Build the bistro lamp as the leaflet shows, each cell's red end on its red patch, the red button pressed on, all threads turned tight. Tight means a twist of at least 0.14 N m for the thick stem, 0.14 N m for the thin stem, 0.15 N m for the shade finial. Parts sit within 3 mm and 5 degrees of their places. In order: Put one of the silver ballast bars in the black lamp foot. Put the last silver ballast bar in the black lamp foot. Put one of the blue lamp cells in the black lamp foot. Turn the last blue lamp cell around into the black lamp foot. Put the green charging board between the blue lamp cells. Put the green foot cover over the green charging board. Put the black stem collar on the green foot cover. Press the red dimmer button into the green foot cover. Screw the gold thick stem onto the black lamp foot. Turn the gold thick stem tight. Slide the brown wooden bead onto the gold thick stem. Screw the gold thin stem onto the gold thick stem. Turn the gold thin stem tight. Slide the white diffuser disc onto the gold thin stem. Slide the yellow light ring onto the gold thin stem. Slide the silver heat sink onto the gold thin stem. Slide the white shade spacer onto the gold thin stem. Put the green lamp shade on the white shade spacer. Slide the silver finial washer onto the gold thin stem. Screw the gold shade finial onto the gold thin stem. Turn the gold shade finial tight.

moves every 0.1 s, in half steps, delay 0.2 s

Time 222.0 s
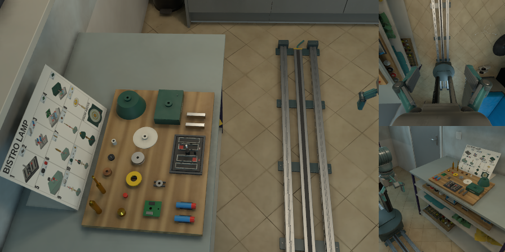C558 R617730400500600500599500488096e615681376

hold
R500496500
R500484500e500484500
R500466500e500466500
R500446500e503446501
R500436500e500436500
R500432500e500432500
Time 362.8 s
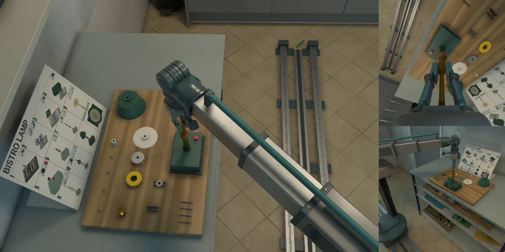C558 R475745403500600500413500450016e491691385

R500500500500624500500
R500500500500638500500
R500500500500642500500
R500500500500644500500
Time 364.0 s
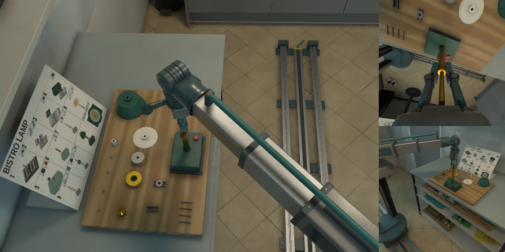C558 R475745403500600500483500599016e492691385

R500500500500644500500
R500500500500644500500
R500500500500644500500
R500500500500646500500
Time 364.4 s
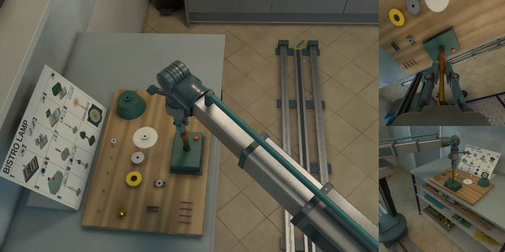C558 R475745403500600500558500581016e492691385

R500500500500646500500
R500500500500638500510
R500500500500606500509
R500500500500566500500
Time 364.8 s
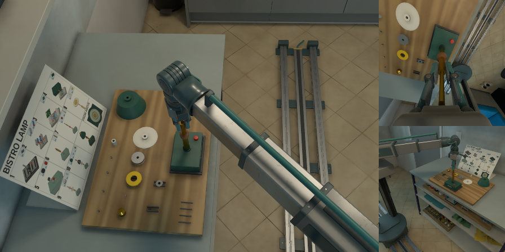C558 R475745403500600500599500516016e492691385

R500500500500532500500
hold
hold
hold
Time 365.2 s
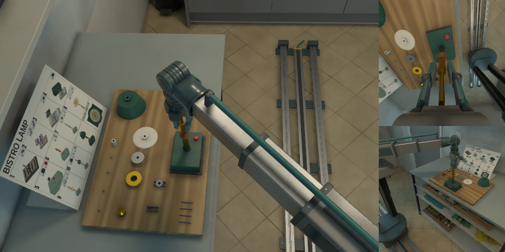C558 R475745403500600500595500470025e492691385

hold
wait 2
R500500500500456500500
R500500500500414500500
R500500500500378500500
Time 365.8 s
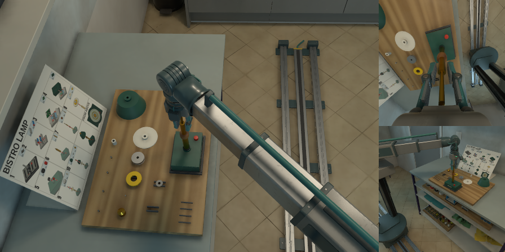C558 R475745403500600500595500469025e492691385

R500500500500364500500
R500500500500358500500
R500500500500356500500
R500500500500354500500
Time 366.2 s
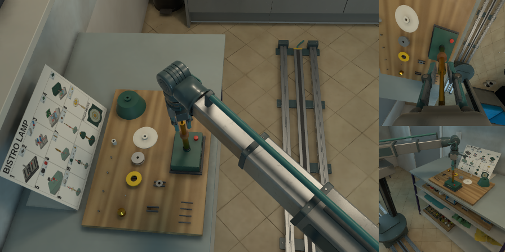C558 R475745403500600500595500530025e492691385

R500500500500354500500
R500500500500356500500
R500500500502356499500
R500500500502356499500
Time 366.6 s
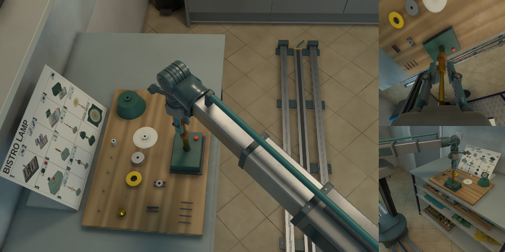C558 R475745403499600500545500589025e492691385

R500500500500356500500
R500500500500356500500
R500500500500356500500
R500500500500354500500
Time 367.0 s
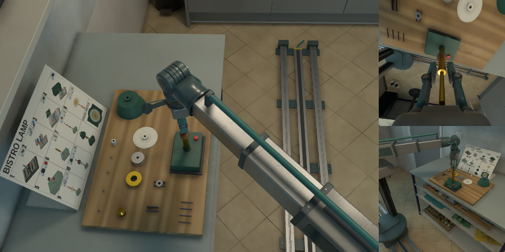C558 R475745403500600500469500595025e492691385

R500500500500354500500
R500500500500354500500
R500500500500356500500
R500500500500356500500
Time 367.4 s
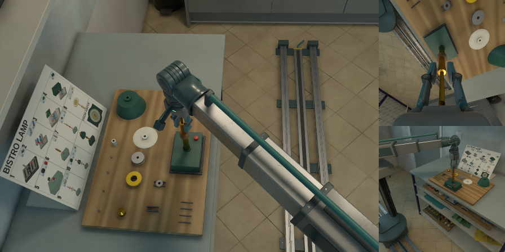C558 R475745403500600500411500545025e492691385

R500500500500362500483
R500500500500394500500
R500500500500434500500
R500500500500468500500
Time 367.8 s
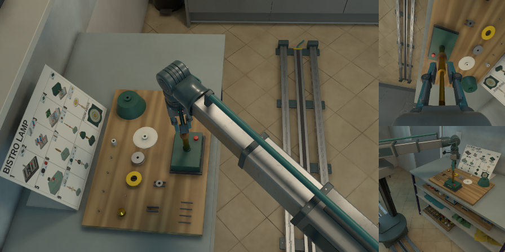C558 R475745403500600500405500470025e491691385

hold
hold
hold
hold
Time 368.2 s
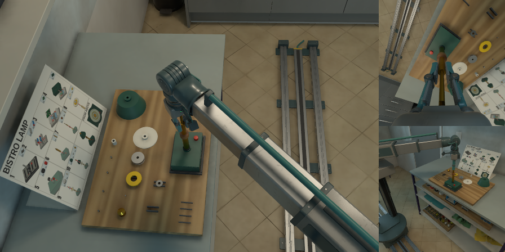C558 R475745403500600500413500451016e491691385

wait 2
R500500500500546500500
R500500500500592500500
R500500500500630500500
R500500500500644500500
R500500500500650500500
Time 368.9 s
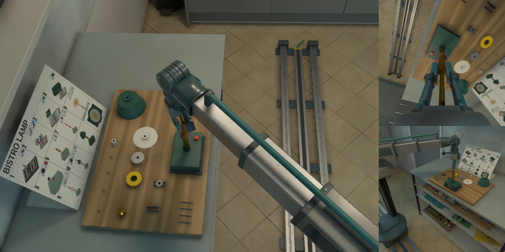C558 R475745403500600500405500468016e491691385

R500500500500652500500
R500500500500652500500
R500500500500652500500
R500500500500652500500
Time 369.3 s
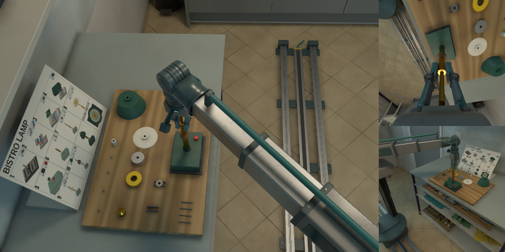C558 R475745403500600500411500545016e492691385

R500500500500654500500
R500500500500654500500
R500500500500654500500
R500500500500652500500
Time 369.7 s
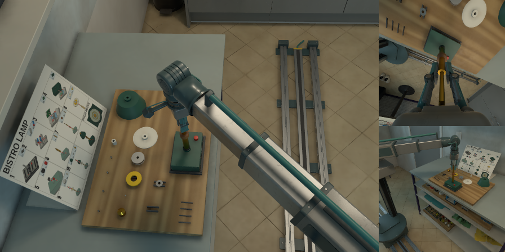C558 R475745403500600500473500596016e492691385

R500500500500652500500
R500500500500652500500
R500500500500652500500
R500500500500652500500
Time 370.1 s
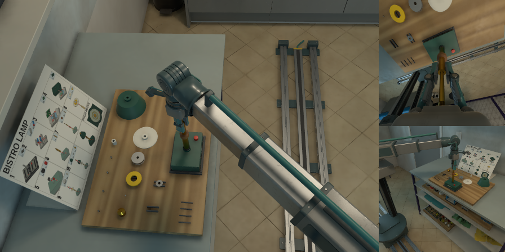C558 R475745403500600500553500585016e492691385

R500500500500654500500
R500500500500654500500
R500500500500654500500
R500500500500652500500
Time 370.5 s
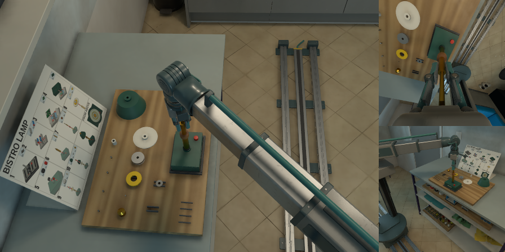C558 R475745403500600500598500518016e491691385

R500500500500652500500
R500500500500652500500
R500500500500652500500
R500500500500652500500
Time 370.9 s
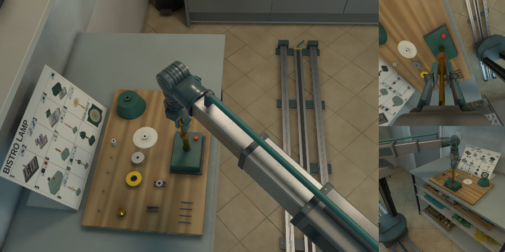C558 R475745403500600500579500439016e491691385

R500500500500654500500
R500500500500654500500
R500500500500646500510
R500500500500610500509
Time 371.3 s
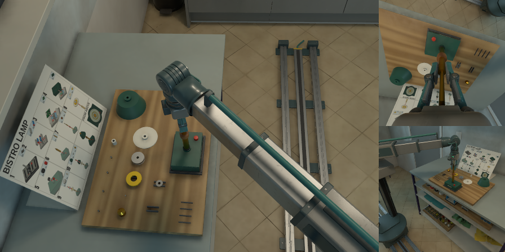C558 R475745403500600500509500400016e491691385

R500500500500570500500
hold
hold
hold
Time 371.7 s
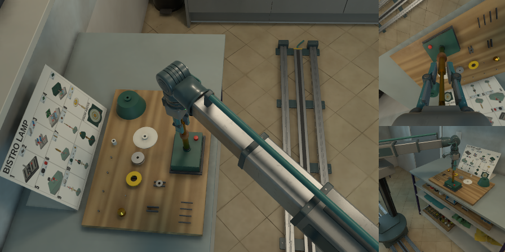C558 R475745403500600500446500416025e491691385

hold
hold
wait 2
R500500500500454500500
R500500500500408500500
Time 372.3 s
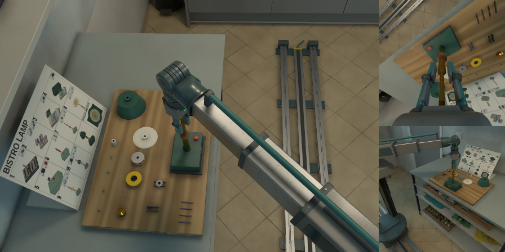C558 R475745403500600500441500419025e491691385

R500500500500370500500
R500500500500356500500
R500500500500350500500
R500500500500348500500
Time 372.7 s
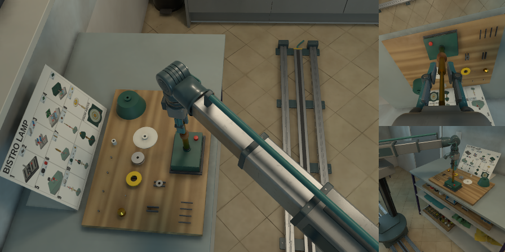C558 R475745403500600500484500401025e491691385

R500500500500348500500
R500500500500348500500
R500500500500348500500
R500500500500348500500
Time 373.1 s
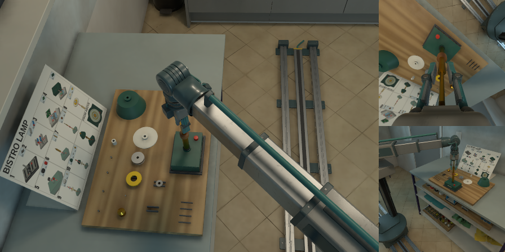C558 R475745403500600500561500421025e491691385

R500500500500348500500
R500500500500348500500
R500500500500346500500
R500500500500346500500
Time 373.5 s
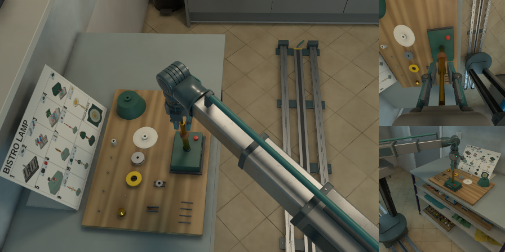C558 R475745403500600500600500492025e491691385

R500500500500346500500
R500500500500348500500
R500500500500348500500
R500500500500348500500
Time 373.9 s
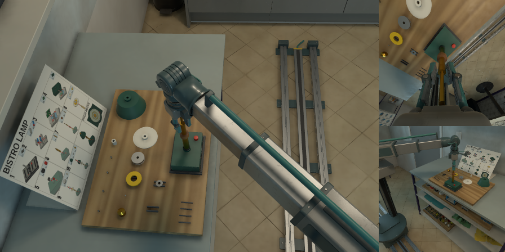C558 R475745403500600500573500569025e492691385

R500500500500348500500
R500500500502348499500
R500500500502348499500
R500500500500348500500
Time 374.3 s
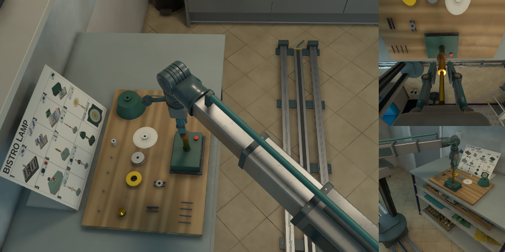C558 R475745403500600500499500600025e492691385

R500500500500346500500
R500500500500346500500
R500500500500346500500
R500500500500348500500
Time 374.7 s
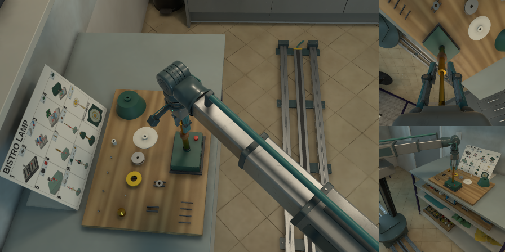C558 R475745403500600500425500566025e492691385

R500500500500348500500
R500500500500354500483
R500500500500390500500
R500500500500430500500
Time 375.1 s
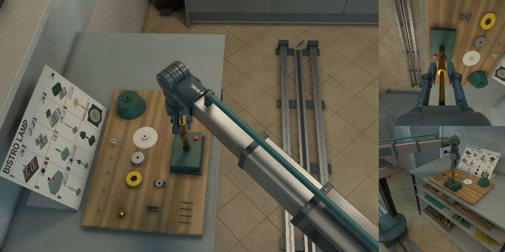C558 R475745403500600500401500489025e491691385

hold
hold
hold
hold
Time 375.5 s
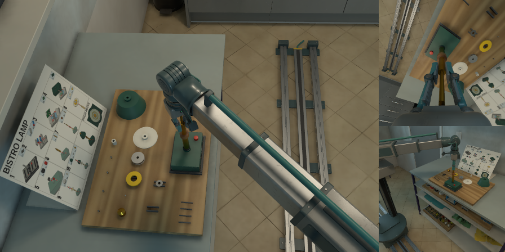C558 R475745403500600500412500452016e491691385

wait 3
R500500500500546500500
R500500500500592500500
R500500500500630500500
R500500500500644500500
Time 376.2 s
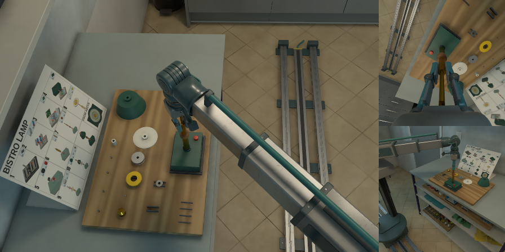C558 R475745403500600500411500455016e491691385

R500500500500650500500
R500500500500652500500
R500500500500652500500
R500500500500652500500
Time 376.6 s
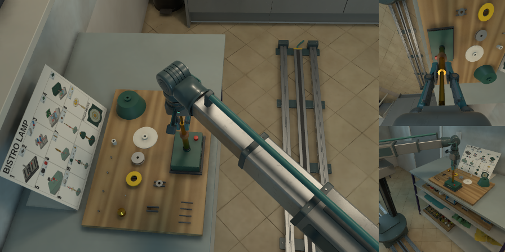C558 R475745403500600500403500526016e491691385

R500500500500652500500
R500500500500652500500
R500500500500652500500
R500500500500652500500
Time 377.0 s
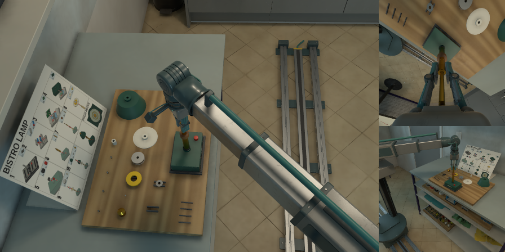C558 R475745403500600500454500589016e492691385

R500500500500654500500
R500500500500654500500
R500500500500654500500
R500500500500652500500
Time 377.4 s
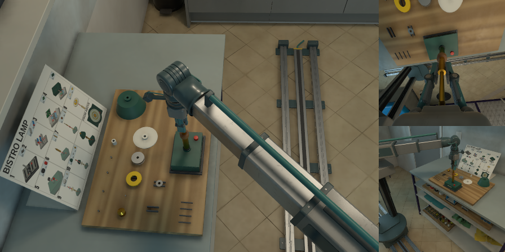C558 R475745403500600500534500594016e492691385

R500500500500652500500
R500500500500652500500
R500500500500652500500
R500500500500652500500
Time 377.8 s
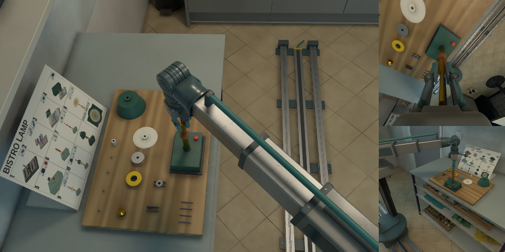C558 R475746403500600500593500538016e492691385

R500500500500652500500
R500500500500654500500
R500500500500654500500
R500500500500654500500
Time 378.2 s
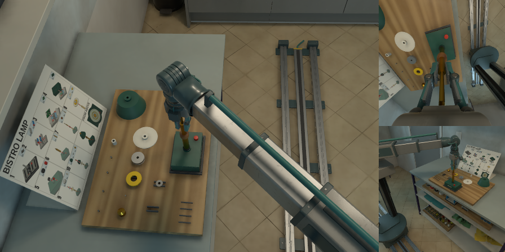C558 R475746403500600500590500457016e491691385

R500500500500652500500
R500500500500652500500
R500500500500654500500
R500500500500648500500
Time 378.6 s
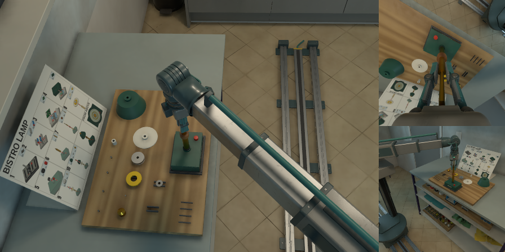C558 R475746403500600500529500404016e491691385

R500500500500612500500
R500500500500570500500
R500500500500534500500
hold
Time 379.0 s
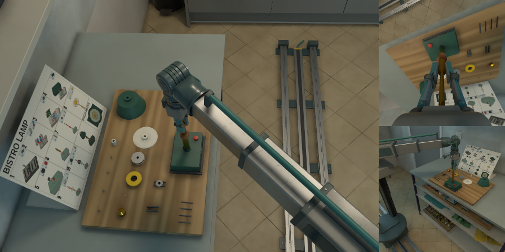C558 R475746403500600500454500411016e491691385

hold
hold
hold
R500500500500502500510
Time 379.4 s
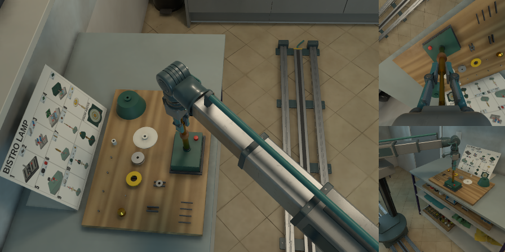C558 R475746403500600500442500419016e491691385

R500500500500502500509
hold
hold
hold
hold
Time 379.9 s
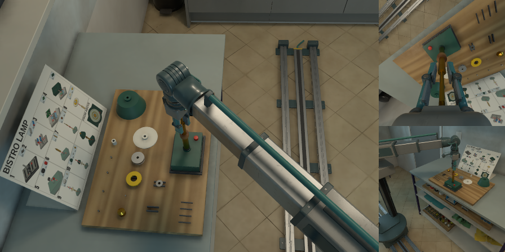C558 R475746403500600500441500419025e491691385

R500500500500456500500
R500500500500412500500
R500500500500376500500
R500500500500364500500
R500500500500358500500
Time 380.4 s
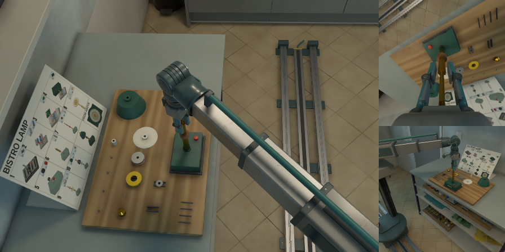C558 R475746403500600500456500410025e491691385

R500500500500358500500
R500500500500356500500
R500500500500356500500
R500500500500356500500
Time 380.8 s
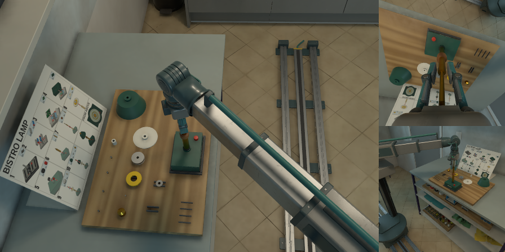C558 R475746403500600500529500404025e491691385

R500500500500362500483
R500500500500396500500
R500500500500434500500
R500500500500468500500
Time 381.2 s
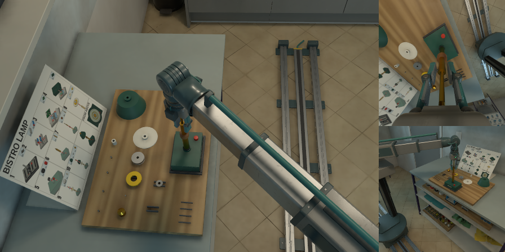C558 R475746403500600500588500452025e491691385

hold
hold
hold
hold
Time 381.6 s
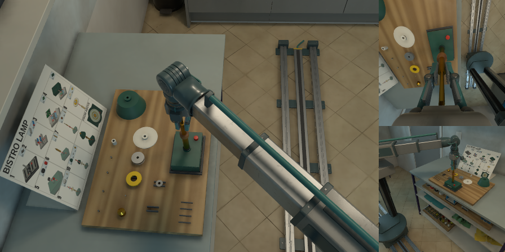C558 R475746403500600500598500479016e491691385

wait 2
R500500500500544500500
R500500500500586500500
R500500500500622500500
R500500500500638500500
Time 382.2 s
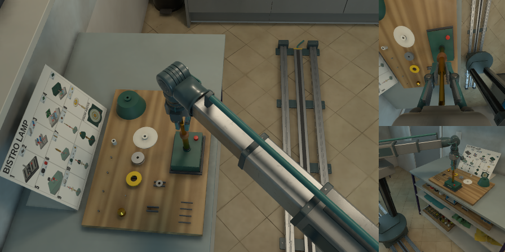C558 R475746403500600500597500476016e491691385

R500500500500642500500
R500500500500644500500
R500500500500646500500
R500500500500646500500
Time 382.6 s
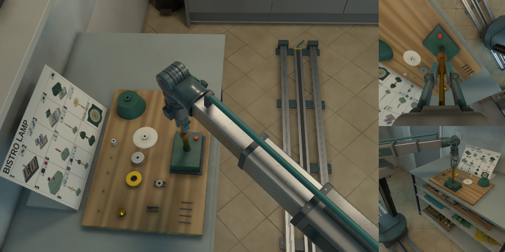C558 R475746403500600500560500420016e491691385

R500500500500646500500
R500500500500638500500
R500500500500606500500
R500500500500568500500
